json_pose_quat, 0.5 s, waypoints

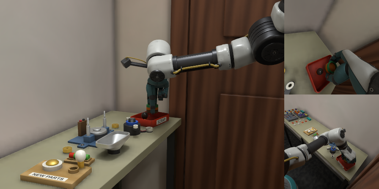R 365 -631 50, 0 0 -100, -3 -100 0, 35, tips 15 22 124, 24 72 126, 6 72 125, -10 43 56, -22 42 51. Base. Camera 412 359 284, -1 -98 -18, -100 1 0
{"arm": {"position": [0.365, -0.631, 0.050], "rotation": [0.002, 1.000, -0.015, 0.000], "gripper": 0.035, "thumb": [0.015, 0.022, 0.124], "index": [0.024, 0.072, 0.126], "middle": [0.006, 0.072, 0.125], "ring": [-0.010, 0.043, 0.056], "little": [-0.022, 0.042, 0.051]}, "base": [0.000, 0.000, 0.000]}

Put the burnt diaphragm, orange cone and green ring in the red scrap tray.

{"arm": {"position": [0.365, -0.630, 0.017], "rotation": [0.000, 1.000, -0.015, 0.000], "gripper": 0.020, "thumb": [0.016, 0.034, 0.122], "index": [0.023, 0.063, 0.124], "middle": [0.006, 0.067, 0.123], "ring": [-0.010, 0.043, 0.055], "little": [-0.021, 0.041, 0.052]}}
